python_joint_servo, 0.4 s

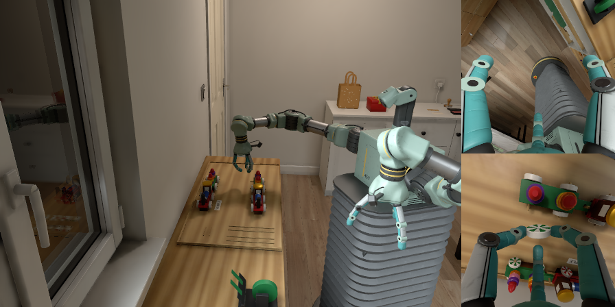R joints 93 66 -93 73 -126 119 92, 473 -522 897, -11 4 -99, 57 82 -3, 36, tips 0 -27 147, 25 15 147, -19 11 145. L joints 148 66 -117 105 -116 142 -48, 364 398 1131, 0 0 -100, 85 -52 0, 142, tips 0 82 147, 71 -41 147, -71 -41 147. Torso joints 295. Base. Camera 965 1107 1697, -23 -89 -39, -97 25 0
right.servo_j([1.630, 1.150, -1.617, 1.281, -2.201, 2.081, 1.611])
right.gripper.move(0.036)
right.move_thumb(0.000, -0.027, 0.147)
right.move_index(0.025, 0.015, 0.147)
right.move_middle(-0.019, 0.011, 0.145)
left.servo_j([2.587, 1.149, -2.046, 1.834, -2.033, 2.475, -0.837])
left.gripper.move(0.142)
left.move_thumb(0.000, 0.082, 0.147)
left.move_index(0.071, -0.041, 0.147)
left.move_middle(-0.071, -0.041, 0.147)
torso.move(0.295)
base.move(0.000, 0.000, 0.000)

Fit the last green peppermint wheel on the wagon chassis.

right.servo_j([1.436, 1.159, -1.556, 1.194, -2.151, 1.915, 1.824])
right.gripper.move(0.034)
right.move_thumb(0.000, -0.026, 0.146)
right.move_index(0.023, 0.012, 0.146)
right.move_middle(-0.021, 0.012, 0.146)
